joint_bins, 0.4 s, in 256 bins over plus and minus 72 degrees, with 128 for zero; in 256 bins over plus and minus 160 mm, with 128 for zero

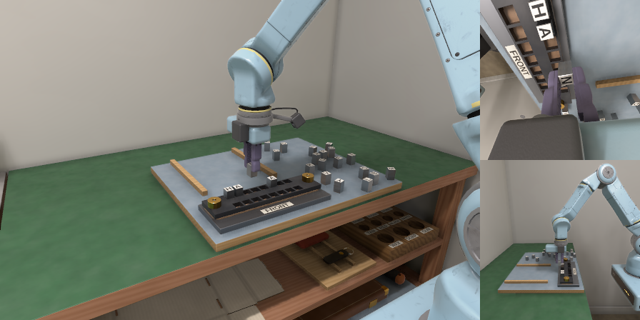R joints 15 29 28 115 -34 46 -76, 505 49 97, 1 0 -100, 100 2 1, 15. Torso joints 525. Camera -37 391 363, 81 -46 -37, -50 -87 0

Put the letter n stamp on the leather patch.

123 127 127 132 128 124 136 33 128
